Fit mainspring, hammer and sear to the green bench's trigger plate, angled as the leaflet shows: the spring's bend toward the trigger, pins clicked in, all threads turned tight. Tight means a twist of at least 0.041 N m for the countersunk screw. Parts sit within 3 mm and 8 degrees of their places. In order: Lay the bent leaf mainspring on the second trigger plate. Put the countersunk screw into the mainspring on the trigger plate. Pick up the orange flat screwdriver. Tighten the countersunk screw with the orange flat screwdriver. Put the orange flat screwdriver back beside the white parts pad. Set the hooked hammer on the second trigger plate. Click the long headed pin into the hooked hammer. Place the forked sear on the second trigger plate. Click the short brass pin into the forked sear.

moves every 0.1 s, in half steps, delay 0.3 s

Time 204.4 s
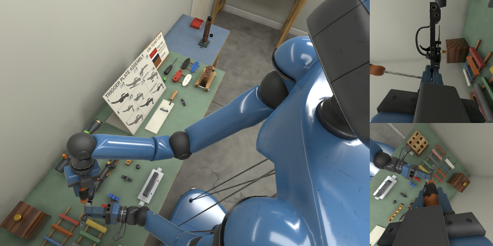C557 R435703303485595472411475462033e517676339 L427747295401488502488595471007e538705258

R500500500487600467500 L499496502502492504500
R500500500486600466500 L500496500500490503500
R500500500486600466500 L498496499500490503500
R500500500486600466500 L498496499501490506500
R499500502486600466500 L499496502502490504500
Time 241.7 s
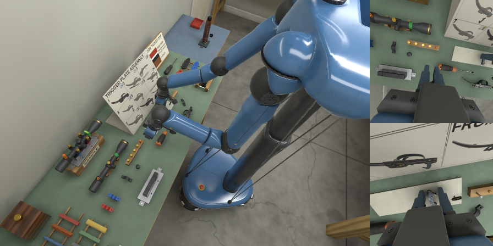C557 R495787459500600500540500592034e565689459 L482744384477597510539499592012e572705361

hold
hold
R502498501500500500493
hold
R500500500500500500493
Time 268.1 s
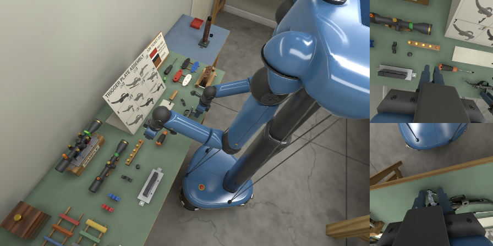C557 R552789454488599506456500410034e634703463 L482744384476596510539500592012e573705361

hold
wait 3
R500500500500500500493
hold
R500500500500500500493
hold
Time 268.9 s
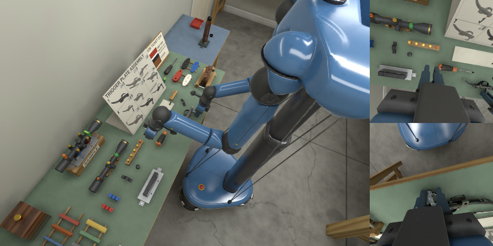C557 R552789454488599506456500410027e634703463 L482744384476596510539500592012e573705361

R501500498500500500493
hold
R500500500
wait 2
R499498502500498500500
R499498504
R498498506500496500500
R498498509500494500500
R498498509500494500500
R498500509500494500500
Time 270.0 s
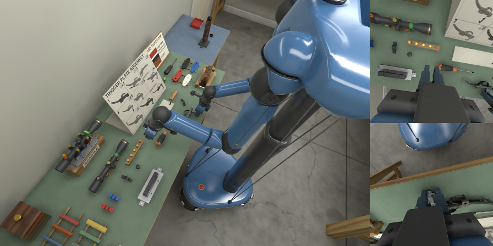C557 R552789455488599506457500410022e634703462 L482744384476596510539500592012e573705361

hold
hold
hold
hold
hold
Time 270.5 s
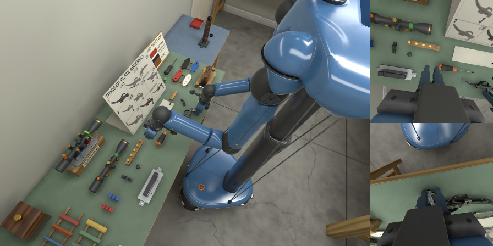C557 R552789457487599505461500408022e634703462 L482744384476596510539500592012e573705361

hold
R501500498
hold
hold
hold
hold
hold
R500500500500500500510
R500500500500500500508
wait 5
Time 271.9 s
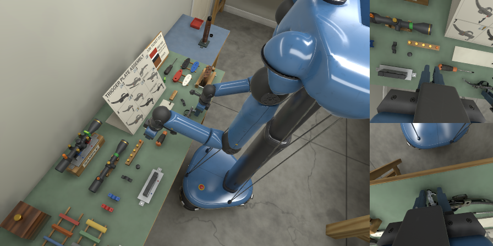C557 R552789457487599505461500408032e634703462 L482744384476596510539500592012e573705361

hold
R500486500
R500472500500500500470
R495462504500500497500
R488456506498500493500
R480460510496500489500
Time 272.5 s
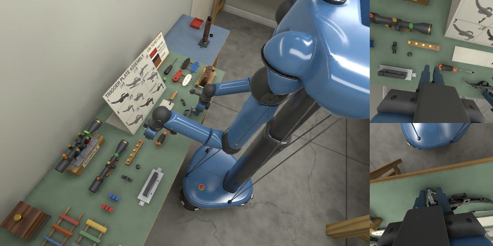C557 R552787457487599505461500408030e634703462 L482744384476596510539500592012e573705361

R476470512495500486500
R476486512495500486500
R480498510496500489500
R488500506498500493500
hold
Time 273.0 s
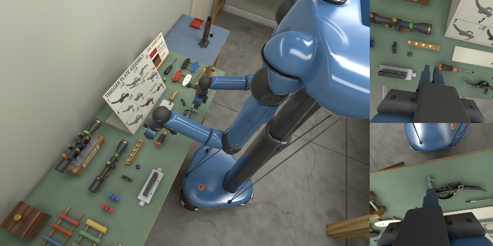C557 R547777459496600502461500408000e629704460 L482744384476596510539500592012e573705361

hold
hold
hold
hold
hold
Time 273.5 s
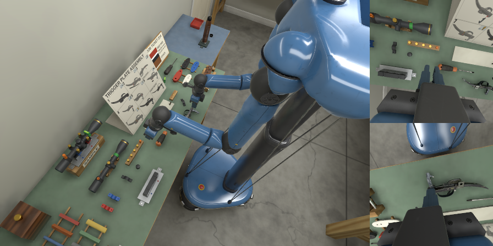C557 R545777460500600500461500408000e623705460 L482744384476596510539500592012e573705361

R500502500
R500506500
R500508500
R502510501
R502510501
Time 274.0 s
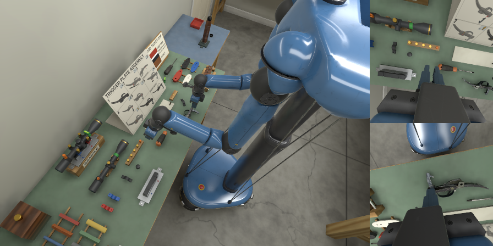C557 R545778460500600500461500408000e624705460 L482744384476596510539500592012e573705361

R500510500
R498510499
R500510500
R500512500
R500514500
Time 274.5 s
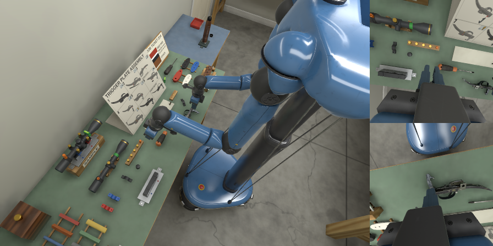C557 R545780460500600500461500408000e623705460 L482744384476596510539500592012e573705361

R500512500
R500514500
R500516500
R500518500
hold
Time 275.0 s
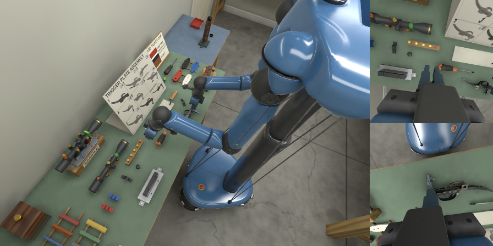C557 R545782460500600500461500408000e623705460 L483744384476596510539500592012e573705361

R499500502500500500500
hold
hold
hold
hold
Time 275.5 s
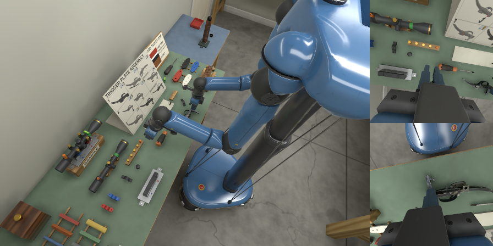C557 R545783460500600500461500408000e623705460 L483744384476596510539500592012e573705361

hold
R500498500
R500486500
R496472499500500500537
R472474507500498500500
R443482515500494500500
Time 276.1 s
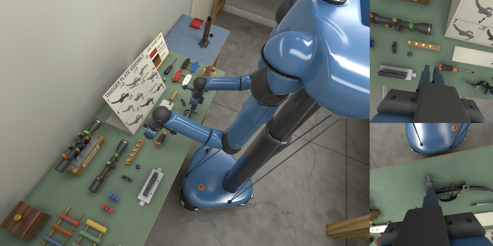C557 R545783460500600500461500408000e622705460 L482744384476596510539500592012e573705361

R416492521500492500500
R398500525500492500500
R394504527500492500500
R403502524500492500500
R431500518500494500500
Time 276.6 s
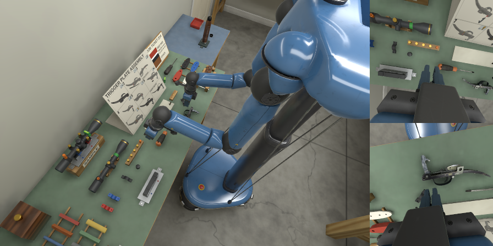C557 R530778464499600500466500406015e612705460 L483744384476596510539500592012e573705361

R460500510500496500500
R482500504
hold
hold
hold
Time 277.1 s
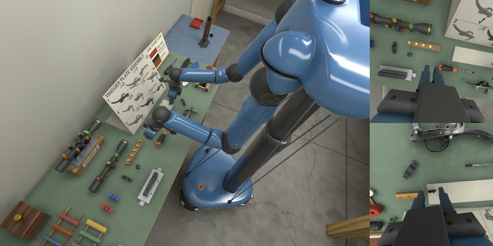C557 R511779469500600500471500404037e588701462 L482744384476596510539500592012e573705361

hold
R500512500
R503526500500498500500
R503532500
R500530500
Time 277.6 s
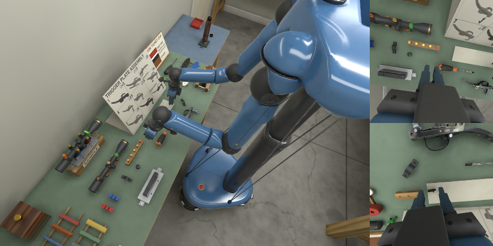C557 R510779469500600500471500404037e588700462 L482744384476596510539500592012e573705361

R500524500
R500518500
hold
hold
hold
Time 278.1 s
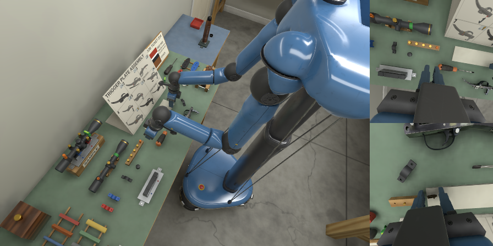C557 R511787469500600500472500404037e585700463 L482744384476596510539500592012e573705361

hold
hold
hold
R502500501
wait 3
R500500500500500500496
hold
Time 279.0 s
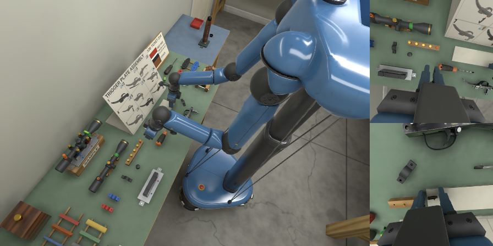C557 R511788469500600500472500404037e585699463 L482744384476596510539500592012e573705361

hold
R501498498500500500496
hold
R500500500500500500496
hold
R500500500500500500496
hold
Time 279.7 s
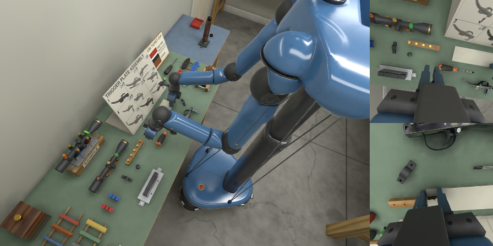C557 R511788469500600500472500404029e585699463 L482744384476596510539500592012e573705361

R500500500500500500496
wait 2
R500486500 L501496511513500490500
R501470496497500500500 L501494526527498478500
R497456478486504502500 L500488546546496460500
R491448453470510503500 L503480562565496444500
R484450419450518507500 L501470568574496436500
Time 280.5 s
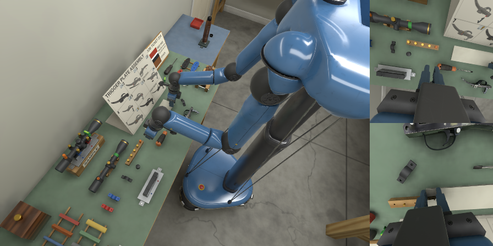C557 R511786469500600500472500404025e585700463 L483744385479597514539495592012e571705361

R478452397433522509500 L499464570577494436500
R474442399428522508500 L497460566576494437500
R472430411431522508500 L495460562573496437500
R473422429436520509500 L496460558568496441500
R473418444440518509500 L497464553562494449500
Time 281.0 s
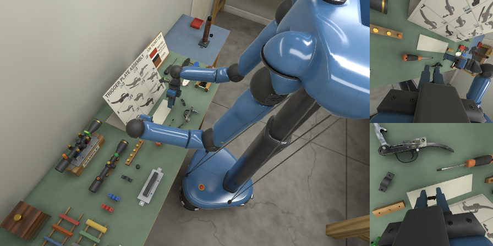C557 R508773453493593465462465415025e589701463 L483738401522571566515430570012e550702361

R472410454441516508500 L499468554553494457500
R474396462438516508500 L508476559536496470500
R474388475437516510500 L513484558519498482500
R479390489441516511500 L516490548508500493500
R482404497451512508500 L514496531
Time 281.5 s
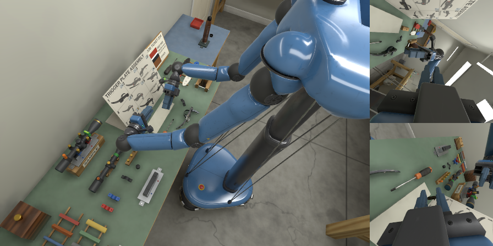C557 R500752434476557421454422457025e591701465 L482728417540503592467407517012e532694361

R487432500465508506500 L507498513
R490460500478506503500
hold
R498498499
hold
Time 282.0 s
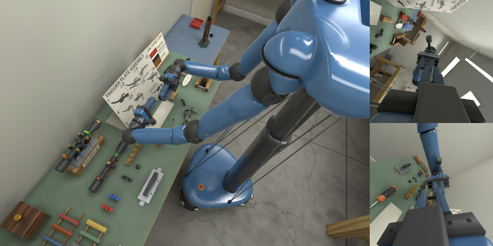C557 R494725430463513408459409504025e592702466 L485726428539491592460409508012e533695365

hold
hold
hold
hold
L502500501
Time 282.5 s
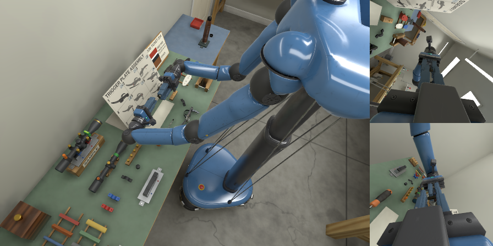C557 R494723430461509408459409509025e592702466 L485726428539491592460409508012e533695365

hold
hold
L504500508
L506500515501500498500
L508500519
L507500520
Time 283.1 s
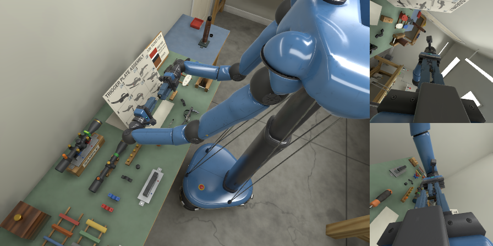C557 R494723430462509408459409509025e592702466 L485726428539492592460409508012e534695365

L505498516
L504498511
hold
hold
hold
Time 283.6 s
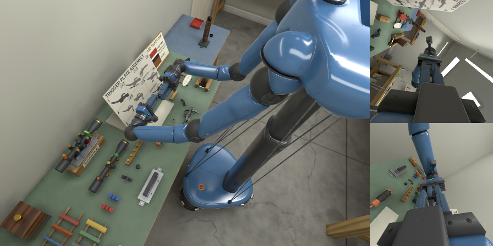C557 R494723430462509408459409509025e592702466 L487726433539491592459409508012e535696367

L500500500498500499488
hold
hold
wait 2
L503500500
hold
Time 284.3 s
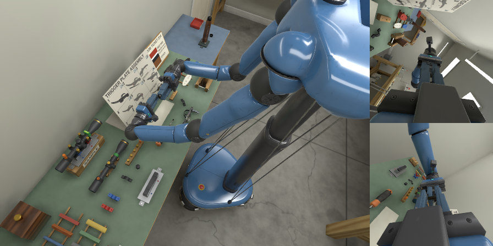C557 R494723430462509408459409508025e592702466 L487726434539491592459409509012e535696367

hold
R500498500500500500511
hold
hold
hold
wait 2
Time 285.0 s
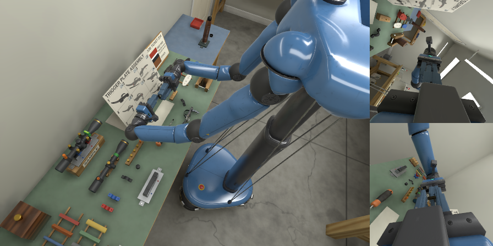C557 R494723430462509408459409508025e592702466 L487726434539491592459409508003e535696367

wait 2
R506498515 L494500485
R513498533498502499500 L491506473499500504500
R518500549496514489500 L514524488497508520500
R524506564493528477500 L544542511495520539500
R532514583487550457500 L569556535494528554500
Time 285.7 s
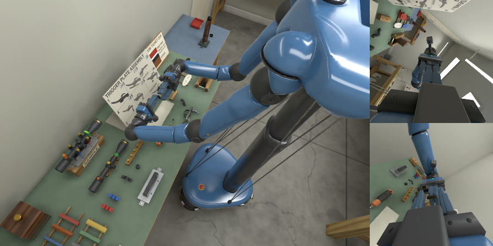C557 R494723431462509408459409508036e593702466 L487726432539491592459409509003e535696367

R537522596483570444500 L585566550495534562500
R542526603479578439500 L595572550498540569500
R543528606479578436500 L595574540500546573500
R543530606479578436500 L592574528506552575500
R545530602479576439500 L587574518509558574500
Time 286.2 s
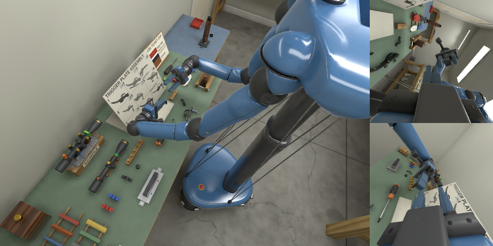C557 R502726451434517427442427535036e612705462 L500739437556513582499401516003e537696370

R546530601481574440500 L579570512511564571500
R547530599482574441500 L572564505515568569500
R555532600482574438500 L562558497517572566500
R561532602480576434500 L556552493519578565500
R561530602481578435500 L547544488518584562500
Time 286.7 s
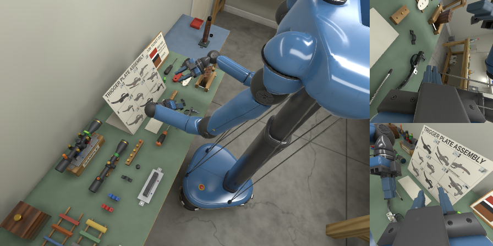C557 R515734480419554476457473586036e630704451 L525759444567554550567426490003e550700376

R561528595482574438500 L538538486518588559500
R550520573485560451500 L528530486516590555500
R534512548491542466500 L520520487514590554500
R519506525496522479500 L514510491512592550500
L510502493511594549500
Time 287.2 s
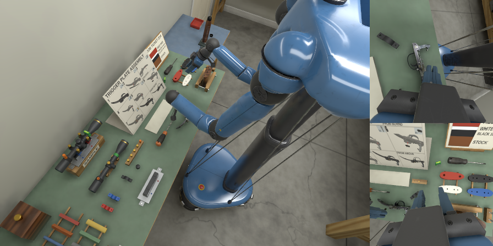C557 R531743507458591508519500598036e620705457 L540773442549586516562478425003e562703374

R502498501 L506508495507584543500
R500500500500500500500 L504522498504570534500
R498500499 L502532501503544520500
L500536500501516508500
L500526500
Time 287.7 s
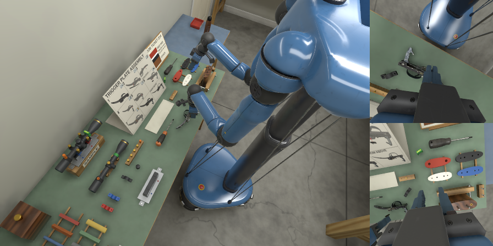C557 R536744513476597510538500592036e614705462 L544777440509600500484501401003e571705368

L500510500
hold
hold
hold
hold
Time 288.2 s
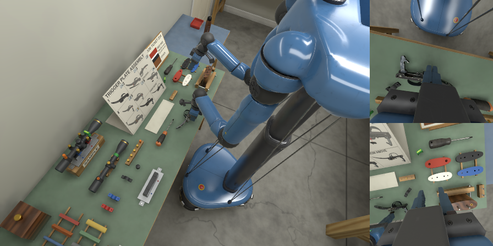C557 R536745513476597510539500592036e614705462 L544784440499600500465500406003e572705367

hold
L497510500
L496520502500498500500
L493516502
L490508503
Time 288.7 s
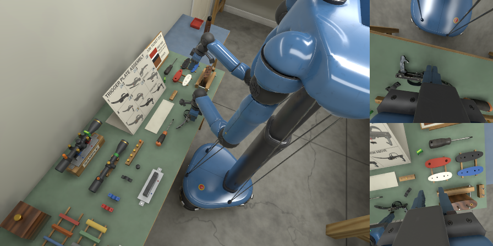C557 R536744513476597510539500592036e614705462 L544784440499600500465500406003e572705367

L490504503
L496504502
L500504500
hold
hold
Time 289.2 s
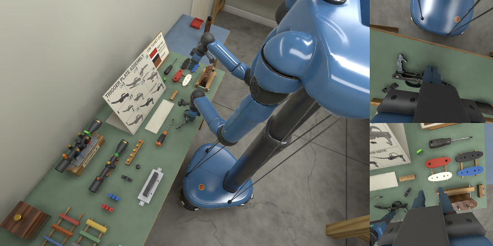C557 R536744513476597510539500592036e614705462 L542787441499600500466500406003e571704370

hold
hold
L498500499500500500510
hold
L500500500
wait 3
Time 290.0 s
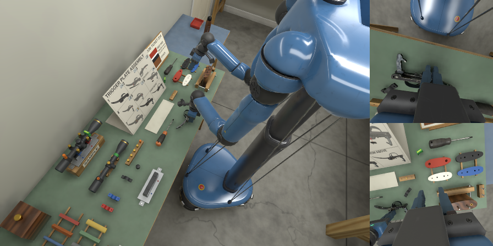C557 R536744513476597510539500592036e614705462 L542788441499600500466500406013e571704370

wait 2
R496506495501484498478 L503492500
R491514488504464498500 L507484498
R483522479508438496500 L505466496
R476530472509416494500 L499450494501494498500
R474536468511406496500 L479446479504466498500
R476538466511400496500 L458450460508434496500
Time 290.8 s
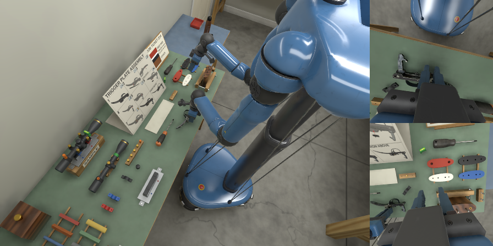C557 R535746512476597508526498597036e613705462 L542786440499600500466500406013e571705369

R476538466512398494500 L443456446511414496500
R476536466512398494500 L435462440511406496500
R476536466512398494500 L435466440512402494500
R477538467512398494500 L433466439512400494500
R477538470511398496500 L433464439511402496500
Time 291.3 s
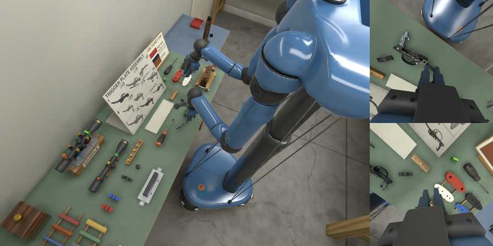C557 R528756504479598497440490580014e609705464 L534772433500600506509506401013e575705360

R477538470511398496500 L433464439511402496500
R477538470514398495500 L432464438511402496500
R476536472514398495500 L430464437511400496500
R476536472511400496500 L430464437511400496500
R478534476509408494500 L430464437511402496500
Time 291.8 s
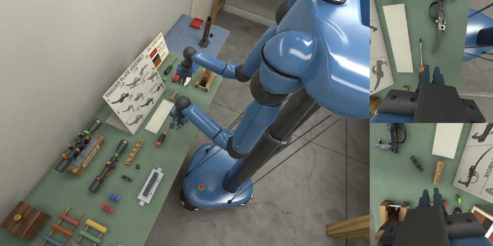C557 R522767495491599492401490493014e600703467 L516762416495598517586513450013e581705355

R483524482508430496500 L431464435511402496500
R490514487504456498500 L433464436511402496500
R496508495503478500500 L435466437511406496500
L441468442510414497500
R500498500 L456474456507434498500
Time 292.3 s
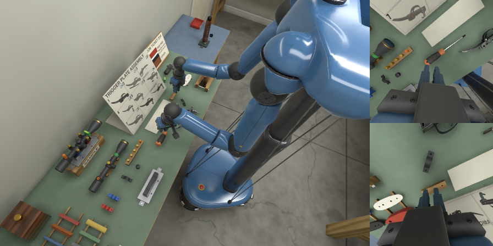C557 R516776488500600499442499419014e591701467 L497752398483597517590508543013e580705358

L473484472504458498500
L485492486501478498500
hold
hold
hold
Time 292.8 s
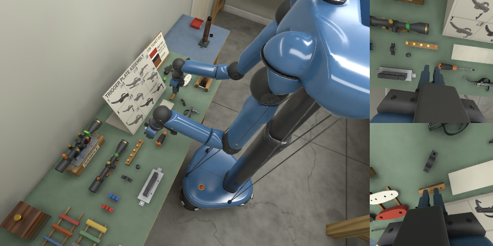C557 R515777487500600500450500413014e590701467 L483745385476597511541500591013e573705361

hold
R500512500
R500524500
R500528500
R500526500
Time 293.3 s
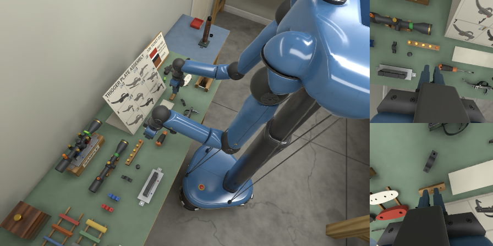C557 R515778487500600500450500414014e590701467 L482744384476597510538500592013e572705361

R500522500
R502516501
hold
hold
R500500500
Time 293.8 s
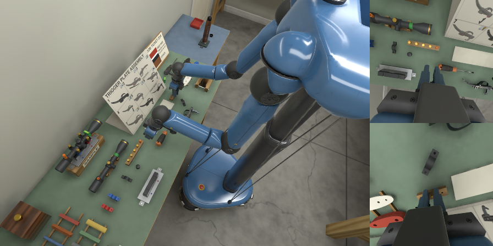C557 R515785487500600500450500414014e588700467 L482744384476597510539500592013e572705361

hold
hold
R500500500500500500486
hold
hold
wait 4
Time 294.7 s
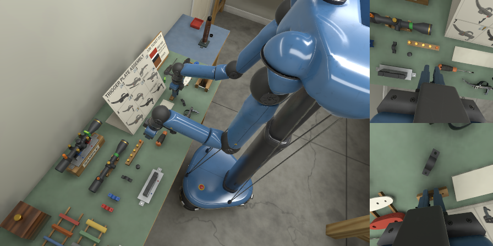C557 R515786487500600500450500414009e588700468 L482744384476597510539500592013e572705361

hold
R500486500
R502472497
R509464484500496500500
R520464470500490500500
R538476441500480500500
R554492416500470500500
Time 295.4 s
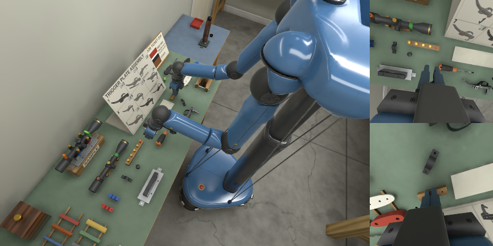C557 R515783487500600500450500414005e589701467 L482744384476597510539500592013e572705361

R563502405500466500500
R564504403498466499500
R563504405498468499500
R560504408498470499500
R548506424497474500500
